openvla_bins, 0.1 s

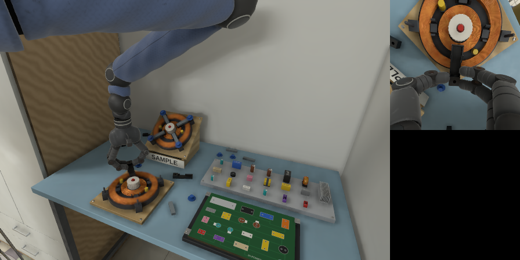R -259 142 884, 0 90 44, -91 18 -37, 17, tips 0 -21 158, 15 18 160, -15 18 160. Base. Camera 583, 1 -90 -44

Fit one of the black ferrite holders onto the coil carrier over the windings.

128 128 128 128 128 128 4 128 128 128 128 128 128 128 128 128 128 128 128
